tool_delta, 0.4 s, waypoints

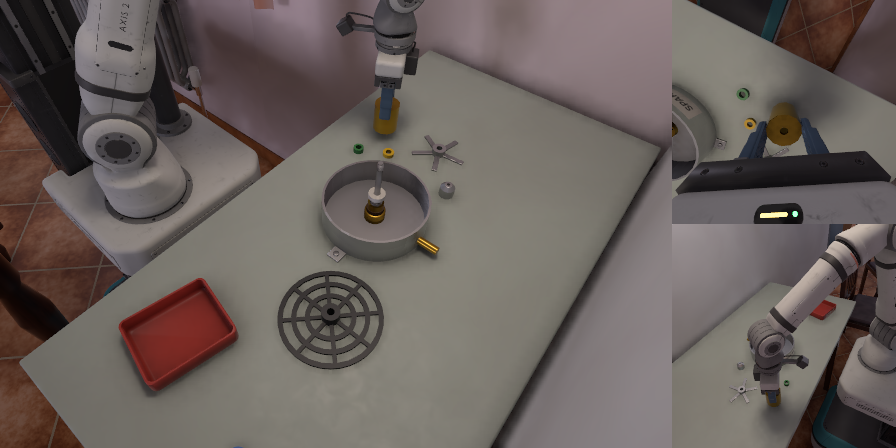R 104 538 718, 0 100 -1, 19 1 98, 47. Camera 604, 1 79 62, 100 -1 0

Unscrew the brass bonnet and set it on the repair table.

R500500513499500503490
